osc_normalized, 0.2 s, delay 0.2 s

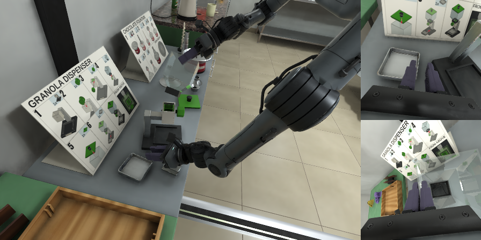R 494 11 317, 71 41 -58, -2 -80 -60, 7. L 526 292 63, 86 -17 -48, -20 -98 0, 24. Base. Camera 390 758 667, 8 -75 -66, -97 -20 11

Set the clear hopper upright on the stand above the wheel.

[-0.008, 0.234, 0.083, -0.195, 0.009, 0.097, 1.00, 0.000, 0.000, 0.000, 0.000, 0.000, 0.000, 0.50, 0.000, 0.000, 0.000]
